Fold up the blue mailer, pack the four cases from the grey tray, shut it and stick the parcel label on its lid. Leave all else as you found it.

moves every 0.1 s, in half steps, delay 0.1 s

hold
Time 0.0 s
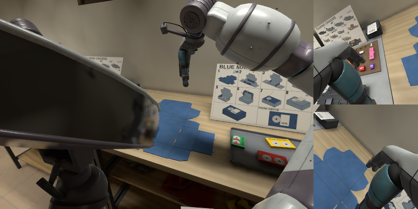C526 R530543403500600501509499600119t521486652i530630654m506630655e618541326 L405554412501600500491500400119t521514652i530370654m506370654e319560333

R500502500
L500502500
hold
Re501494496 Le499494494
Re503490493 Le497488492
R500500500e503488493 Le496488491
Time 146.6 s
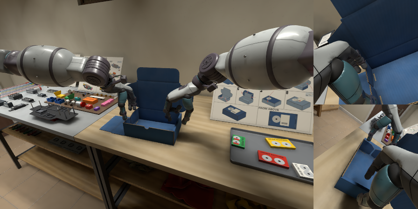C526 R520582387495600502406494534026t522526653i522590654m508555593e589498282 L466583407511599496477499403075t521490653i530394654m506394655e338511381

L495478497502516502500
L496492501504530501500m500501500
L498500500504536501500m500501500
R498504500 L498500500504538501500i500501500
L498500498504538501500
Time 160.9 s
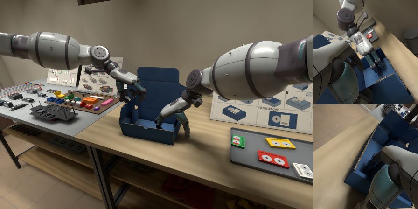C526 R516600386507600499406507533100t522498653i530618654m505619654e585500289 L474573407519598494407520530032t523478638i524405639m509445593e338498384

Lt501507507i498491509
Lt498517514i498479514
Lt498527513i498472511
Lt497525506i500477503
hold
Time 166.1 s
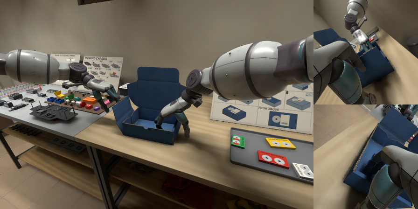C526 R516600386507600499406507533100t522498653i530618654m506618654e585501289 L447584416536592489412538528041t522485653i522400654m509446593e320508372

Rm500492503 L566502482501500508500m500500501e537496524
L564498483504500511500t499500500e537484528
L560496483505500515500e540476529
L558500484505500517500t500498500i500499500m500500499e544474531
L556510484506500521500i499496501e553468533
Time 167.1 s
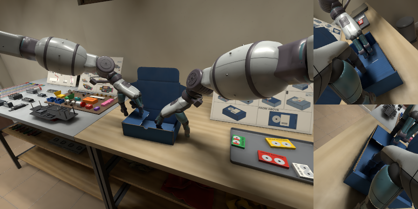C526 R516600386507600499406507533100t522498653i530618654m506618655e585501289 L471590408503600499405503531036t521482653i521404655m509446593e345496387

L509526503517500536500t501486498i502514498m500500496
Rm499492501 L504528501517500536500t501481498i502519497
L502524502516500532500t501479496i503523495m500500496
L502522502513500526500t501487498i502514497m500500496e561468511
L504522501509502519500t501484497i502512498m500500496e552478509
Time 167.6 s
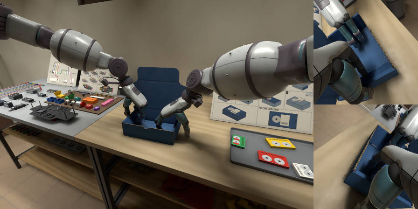C526 R516600386507600499406507532100t522498653i530618654m505618654e585501289 L470596409472595514409469529011t522466651i524424651m509446587e366482393

Rm500493502 L506520501507502515500i501506499m500500496
L504518499t500489498i500502501m500500496
L500518502t500489498i499500501m500500496
L498516502498500500500i500499501m500500497
Rm501493502 L496516503t502484496i500503499m500499498
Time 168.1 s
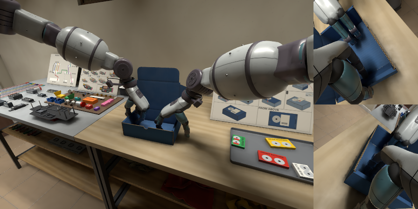C526 R516600386507600499406507533100t522498653i530618654m505618654e585501290 L471597408467593517411463528012t522468652i524425652m509446581e371480394

Rm501493502 Lt503475493i502512496
L498516502498500500500t503474492i502515495m500499499
Lt504472491i503518494
Rm501492502 L496516503498500500500t504471491
Lt504471491i503519494
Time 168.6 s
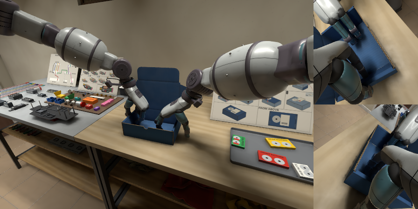C526 R516600386507600499406507533100t522498653i530618654m505618654e585501289 L470597409469594516411465528010t522465652i524424652m509444579e369481394

L496516503500502500500t504471490i503520493
Lt504471490i504521493
Rm501492503 L498516502498500500500
L498516500
L500514500498500500500
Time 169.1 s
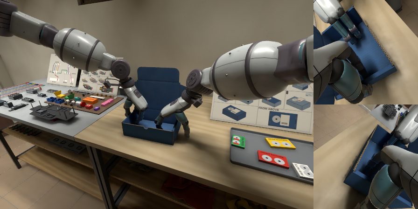C526 R516600386507600499406507533100t522498653i530618654m506618654e585501289 L469598409470594516410466529001t523460651i526432651m509444579e368482394

L502512498498500498500t504472490i502516494
L502508498497500494500t504472491
Rm500494502 L500506498494500491500t504472490
L500504498494500489500i502515494
L500504500492500487500
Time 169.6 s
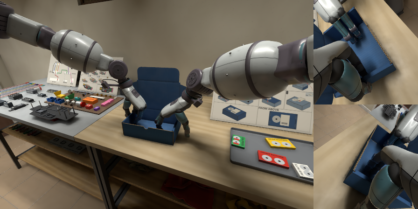C526 R516600386507600499406507533100t522498653i530618654m506618655e585501289 L468598409475596514408472529000t522457651i525432652m509444579e363484393

L500502500491500485500t505474490i503517493
L500500500494500487500
L498500500494500487500
Lt505473489i504522491
hold
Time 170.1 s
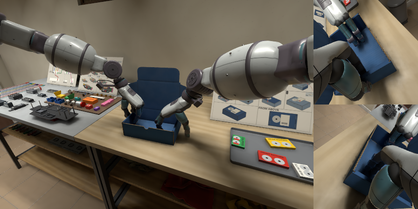C526 R516600386507600499406507533100t522498653i530618654m506617655e585501289 L468597409485599509406483530000t522454651i525430653m509444579e356488391

Rm500494501
Rm500495501
Rm499495501
hold
Rm499495502 L502502502500500498500t506474490
L502500502494502489500
L500500502490502477500e461534485
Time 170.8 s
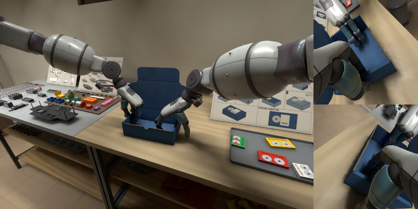C526 R516600386508600499406508532100t522498653i530618654m506617654e585500289 L468597409487599508406486530000t523454651i525430653m509444579e355489391

L496500503487500472500t506476490i504522491
Ri499499500m499496503 L496500503487500472500
Rm499497503 L498500502487500470500
L500500502487500472500t504476490i502526488
R507528495m499500502 L501506504491500483500
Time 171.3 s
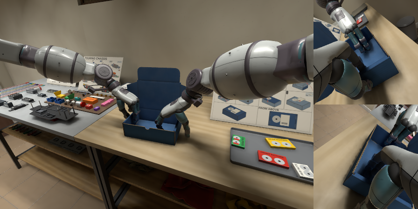C526 R516600386508600499406508532098t522498653i529618654m506614654e585500289 L468597409513599497406513531000t525452651i528429654m509444579e343501385

Rm499501502 L502514502497500492500
Rm500502502 L502520502i505525490
Rm500502502 L502526502
Rm500503502 L502534502e509510503
Rm500503502 L502538502t501477491i505527488
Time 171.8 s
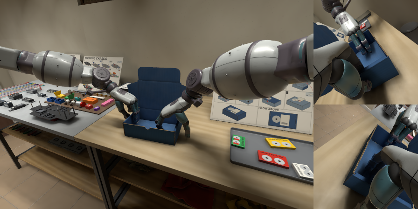C526 R517600385508600499406508533098t522498653i529618654m505615654e585500290 L468597409518598495407519530000t523452651i524430654m509444579e340507383

Rm501504502 L502540502
Rm501505502
hold
Rm502506502
hold
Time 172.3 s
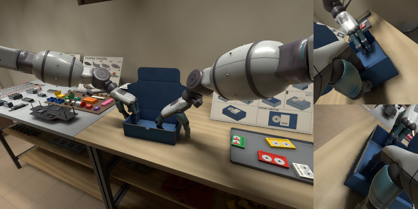C526 R517600385508600499406508533098t522498653i529618654m505615654e585500289 L468598409519598496407519530000t523453651i526430654m509443579e340507383

Rm502507502 Lt501479493i503524489m500501500
L502546502t501485495i502518492
L502552502t500489497i500515494
Rm502507503 Lt500490497i499511496
Rm502507503 Lt500491498i501508497
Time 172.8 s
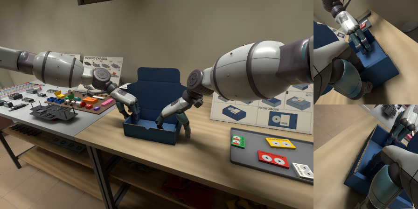C526 R517600385508600499406508534099t522498653i529618654m505617654e585500289 L469598409519598496407519530000t523456652i525432654m509443576e341507383

Rm503508503 Lt500492498i501506498
Lt500493498
Lt500493499i500504499
L496550503t499494499
Rm502508501 L496554503i500503499
Rm502509501
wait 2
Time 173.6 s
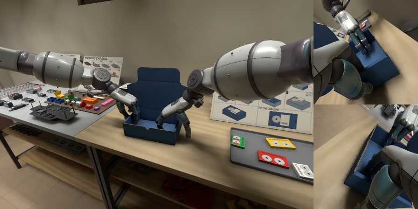C526 R517600385508600500406508534099t522498653i529618654m506618655e585500289 L469599409520598497407520531000t522458653i525432653m509443575e341508383

L494548501495500505500
L494540501t500495499i500501500m500500503
L494534503495500505500t500498500i500501500m500500501
L494526503495500505500t500501500i500500499
Rm501509501 L494520503i500500499
L496514503497500505500t500499500i500501500
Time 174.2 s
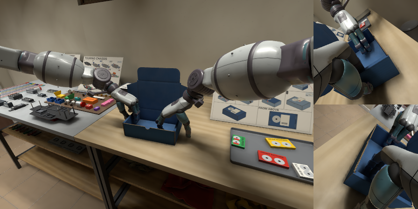C526 R517600385508600499406507534099t522498653i529618654m507618655e585500289 L469598409518598497407518531001t522459653i525431654m509443575e341507383

L494506503t500499500i500501500
Rm500509501 L496500503497500505500t500502500i500498500m500501502
L496494503t500506500i499493500m500501503e503484504
Rm499509501 L498490500498500502500t500501500i500497500
L498488500501500504500t500502500i499495500m500500502
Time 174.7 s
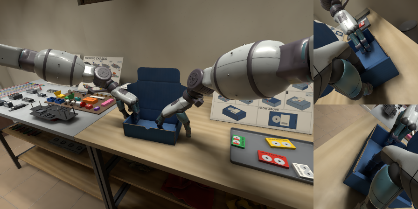C526 R517600386508600499406508533099t522498653i529618654m507618654e585500289 L468597409515599496406516531005t522461653i524427654m509444577e341504384

L500488500501500508500i499497501m500502508
Rm499509501 L502484502501500508500t499505500i499493501m500501506
L502484502501500508500t499507500i499492501m500501509
Rm498509501 L500494500i499493500m500500506
Lm500500506
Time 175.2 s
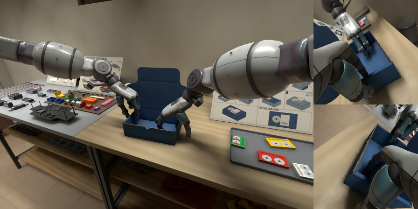C526 R517600385508600499406508533099t522498653i529618654m507618654e585500289 L468590409510599498405510531015t521468653i523417655m509446588e342498385

hold
Lm500500502
hold
hold
L500508502
L500510500
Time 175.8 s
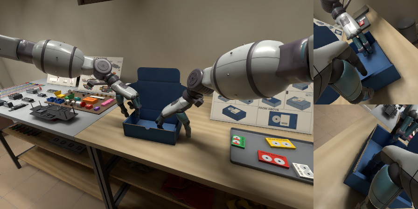C526 R517600385508600499406508533099t522498653i529617654m506618654e585500289 L468590409510600498405510531019t521469653i522414655m509446592e342498385

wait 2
Rm498510502
hold
L500502500t500502500i500498500
L499490494501500504500t500503500
L500480488501500508500t500502500
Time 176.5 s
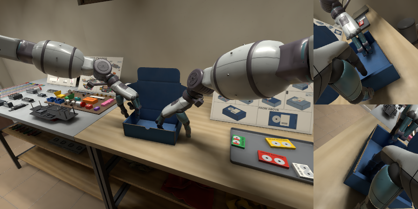C526 R517600385508600499406508533099t522498653i529617654m506617654e585500289 L468591409510600498405510531019t521470653i522414655m509446592e341498385

L500474488501502508500t500504500i499497500e503464506
L500482488501502506500
L501490496
Rm499511501 Li500499500
hold
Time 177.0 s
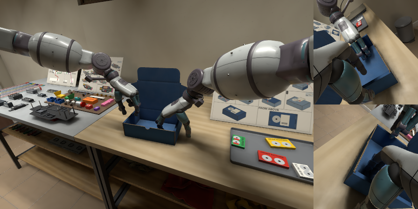C526 R517600385508600499406508533099t522498653i529617654m505618654e585500289 L467585405505600499405505532026t521474653i522410655m509446592e341491386

hold
hold
hold
L501502504
hold
hold
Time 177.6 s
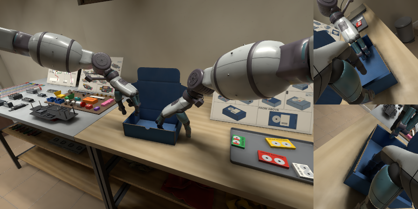C526 R517600385508600499406508533099t522498653i529617654m506618654e585500289 L467585405505600499405505532026t521475653i522410655m509446592e342491386

L501504504
Rm499512501
hold
Lt500503501i500496501m499500504
Lt500513502i500484502m499500518
Lt500525501i503472501m497479546
Lt501530499i507469498m497441555
Lt501525497i507478497m498428539
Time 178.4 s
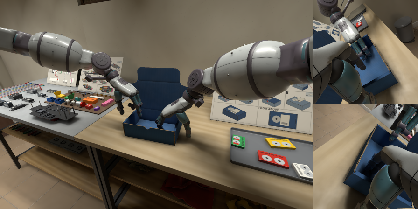C526 R517600385508600499406508533099t522498653i529617654m506618654e585500289 L467585405505600499405505532076t521499655i525381656m506424641e342491386

Lt501515497
Lm501476500
hold
hold
Lm500499500e496514499
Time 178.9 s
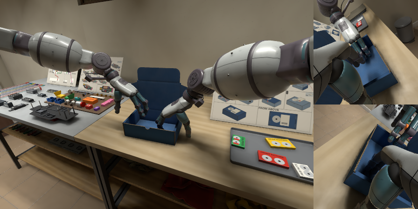C526 R517600385508600499406508533099t522498653i529617654m506618654e585500289 L467585405505600499405505532119t522514652i529372654m506370654e342491386

Le491534494
Le488546490
Le490548488
Le491550485
L501504504e491550485
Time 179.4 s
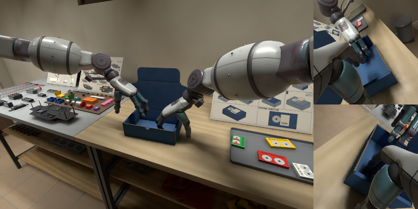C526 R517600385508600499406508533099t522498653i529617654m506618654e585500289 L468585405505600499405505532119t522514652i529372654m506370654e339502384

Le493550485
Le495552485
Le495550485
Le497550484
Rm498512502 L501504504e499550484
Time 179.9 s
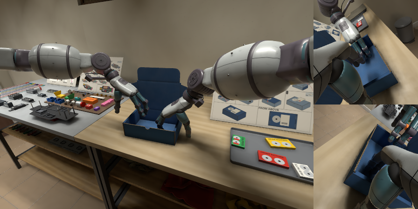C526 R517600385508600499406508533099t522498653i529617654m506618654e585500289 L467585405505600499405505532119t522514652i529372654m506370654e338515379

Le503550481
Le505552481
L501504504e507552481
Le507554481
Rm499513501 Le507544482
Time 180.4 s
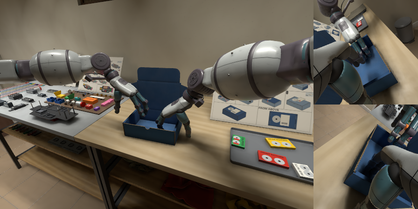C526 R517600385508600499406508533099t522498653i529617654m506618655e585500289 L467585405505600499405505532119t522514652i529372654m506370654e338526375

L501504504
hold
hold
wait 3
L499500504
Rm498513500 L493480507
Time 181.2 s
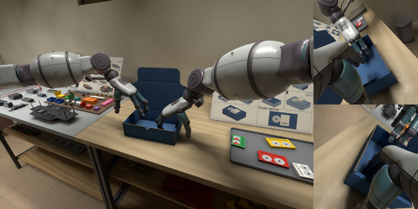C526 R517600385508600499406507533099t522498653i529617654m506618655e585500289 L467584405505600499405505532119t522514652i529372654m506370654e339532373

R500532498 L482456515497498496500t499499500i500499500m500501500
L461444529493498485500
L440444539488496476500t500499500
L423448548487496470500m500501500
L422448554486494468500t500499500i500501500m500502500
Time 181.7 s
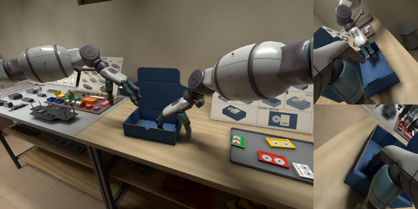C526 R518600385507600499406507533100t522498653i529617654m506619654e585501289 L458571411517598494406518529119t521512652i529371654m506371654e331529371

L429452557486494468500
Ri501501500m498512502 L445458557486494468500t500497501i500503500m500503500
L475470555488488470500m500503500
L504484554491480473500t500495501i500503500
L528494556492474477500t500497501e511524492
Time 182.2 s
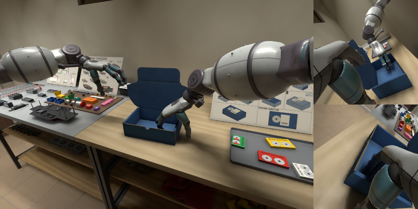C526 R517600385507600499406507533100t522498653i530618654m506618654e585501289 L446559424545588487414547518114t522510653i529375654m506374654e320530363

R500530498 L541498558492472477500t500493501i500505501m500502500e520528496
Rm499513502 L547500557491472475500t500498500i501503500e526536495
L548504552493474475500t500497499i501503500m500505500
L549504544502476477500t500496501i500504501m500503501
L548510532511480482500t500501500i500499500m500502500
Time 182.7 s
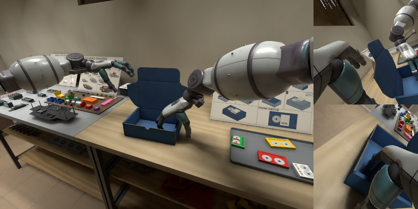C526 R517600385507600499406507533100t522498653i530618654m506618654e585501289 L458557439566575496425566494102t522503653i530381655m506379654e328541361

L548514516522486484500
L549518501528490485500t500502500i500499500m500501500
L555522490524486486500t500498500i500502500
L556522482516482487500t500502500i500498500m500498500e517548469
L538514475505482495500e490516479
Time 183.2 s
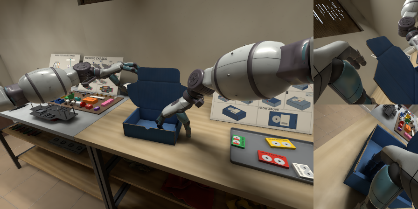C526 R517600385507600499406507533100t522498653i530618654m506618654e585501289 L472560439574564519435576498103t522503654i530381655m506379655e334554355

Rm498514501 L513508469496486503500e466486492
L494502468492490503500t500503500i500497500m500497500e454472494
L490504465490492502500i500498500
L493502463487490498500t501505499i500496500m500496500
L497504460483490497500m500497500
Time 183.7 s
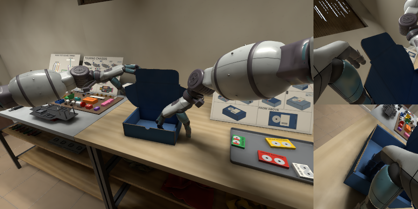C526 R517600385507600499406507533100t522498653i530618654m506618655e585500289 L472561430571566523435575487116t520511653i530374655m506375654e324548352

L502502467479496496500
L508498478473504495500t503499500i500501500m499500500
L514498489469512495500t503498501m500501500
Rm498514501 L518496497467516496500t503496501i500501500m500502500
L520492500467518498500t502495501i500501500m500501500e529494527
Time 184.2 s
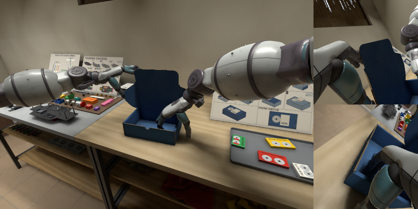C526 R517600385507600499406507533100t522498653i530618654m506618655e585501289 L473560423574567506437573474118t519513652i530374654m506374654e322546353

L521490504469518499500t502488503i500506501m500502500e532490531
L515494505482512499500t502481503i500510502m500505500e522492522
L509502505492504499500i500509502e510498508
Lt502491502i500504501
Lt502499501i500499500
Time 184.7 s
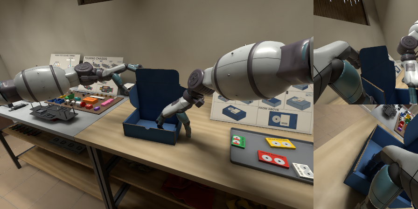C526 R517600385507600499406507533100t522498653i530618654m506618655e585501289 L477558422575565487434568468096t519498655i530384656m506379654e328545359

Lt502502500i500497499
L503504506498500500500t502499499i500499499
L514500508491508504500t502492500i500504500m500502500
L528490511483518505500t502485501i500508501m500504500
Rm498514500 L539482511483520507500t503481501i500510501m500506500
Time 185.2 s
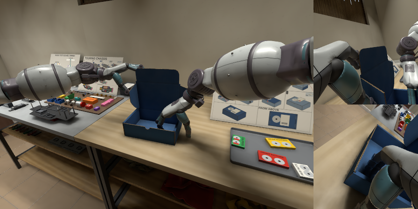C526 R517600385508600499406507533100t522498653i530618654m506618655e585501289 L478557422573566481432566468095t519498654i530385656m506380654e329544360

L546484508489518508500t503490500i500504500m500503500
L549484501503516504500t502498499i500499499
L548486497511518496500t501505499i500495499m500499500
L539492503516520489500t499501499i500499499m500501500
Rm498514501 L530496511518520487500t500497500m500502500
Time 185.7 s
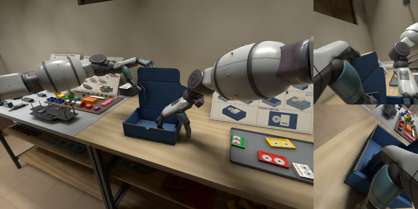C526 R517600385508600499406507533100t522498653i530618654m505618654e585501289 L489552421567567468426564480088t521495654i529388656m506384654e343542369

L518502511514514489500t500494500e538512505
L510502508509508492500t500493500i500503500m500503500
L503504508507506495500t499493500i500503500m500503500
Rm498513502 L503504508505506495500t498496500i501502500
L503504508504504497500t497499500i501500500
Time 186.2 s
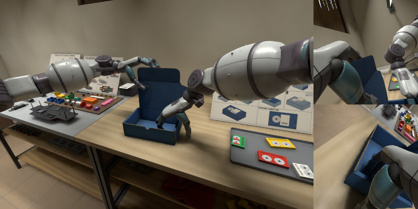C526 R517600385508600499406507533100t522498653i530618654m505618654e585501289 L492551422569565468430571494083t525493653i529391655m506388654e353545370

Lt497500500i501499500
Lt496500500
Lt496500500i501498500m500499500
Lt496501500
Rm499514501
hold
L501506504500500500500t496501500
L496506503492492503500t496502500i501498500m500499500
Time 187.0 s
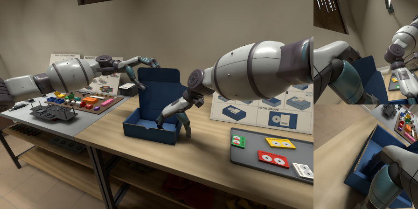C526 R517600385507600499406507533100t522498653i530618654m506618654e585500289 L492551423569565468430571495086t525495654i529389655m506388654e353545370

L490508500485482505500i501497500
L486508499479478508500t498506499i501494499m500495500
L481508497479478508500t498503499i500497499m500497500
L472506505481480509500t498507500i500494500m500495500
L462510513484482511500t498503500i500499500m500499500e443464498
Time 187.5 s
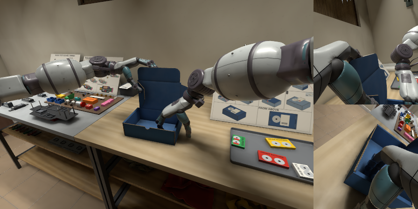C526 R517600385507600499406507533100t522498653i530618654m506618654e585501289 L488552421570565469428563470098t522501653i530383654m506383654e341542368

L457506520489488508500t499504500i500498500m500497500
L456506526494494503500t500499500i500501500m500499500
L459506530500500498500t500498500m500499500
L465504531503502495500m500501500
L482502522
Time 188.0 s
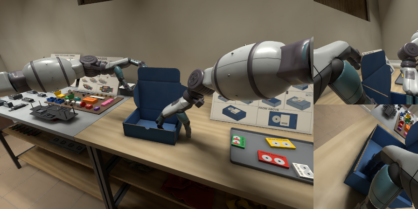C526 R517600385507600499406507533100t522498653i530618654m506618654e585501289 L477552426570565471429560464100t521502653i530382655m506381655e333539366

L496504511500502498500
hold
Rm498513501
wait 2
Rm498513502
L501504506
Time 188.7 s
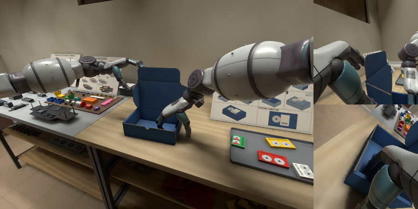C526 R517600385507600499406507533100t522498653i530618654m506618655e585501289 L476552428570565470429561465099t521502653i530382655m506382655e334540365

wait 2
Rm498513501
hold
R499518496 L488504510501502504500t500501500m500499500
R499494494 L465504520504508511500
R499460494 L445502524507514517500t500502500i500499500m500498500e485456517
R497422494m500506499 L434506520508518521500m500499500e483450517
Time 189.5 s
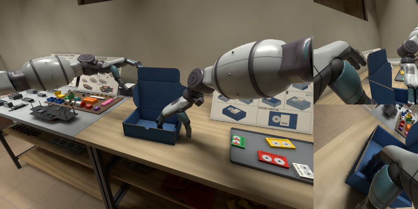C526 R518597384510599497406510532106t522498653i530618654m504630656e586498289 L469553431564570469423557470101t521503653i530382655m506381655e332536367

R501400494m502492499e510438490 L436508505508512521500t500499500i500501500m500501500
R506410489m502488499e512450486 L447520489509502519500t501492501i500505501m500503500
R518430489498506500500t500501500i500499500m501499499e514462477 L460524479511494514500t500499500i500501500m500501500
R532458488498516502500m500501499 L466526471510492512500t500498500i500503500m500504500
R546482486500526502500t500502500i500498500m500498500 L468528469510490512500t500498500i500503500m500505500
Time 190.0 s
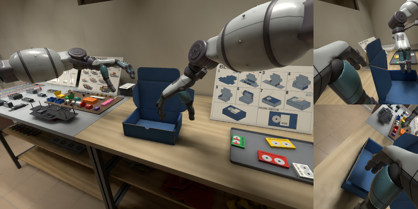C526 R521575382511599496408512537102t522499653i530617654m506625654e590485283 L455557429552581475415547476096t521500654i530384655m506383655e321527365

R558496482502534502500 L472530468511490514500t500497500i500504500m500505500
R563500479502536502500t500502500i500498500m500495500e525488437 L476528468510490512500t500497500i500504500m500505500
R567500476502536502500m500495500e523486437 L484528466510492512500t500497500i500503500m500505500
R567504476502536500500t500502500i500498500m500495500e521490435 L490530469504486513500t500497500i500504500m500505500
R569504476502538502500t500502500i500498500m500499500e519494434 L496524478496476511500t500497500i500504500m500503500
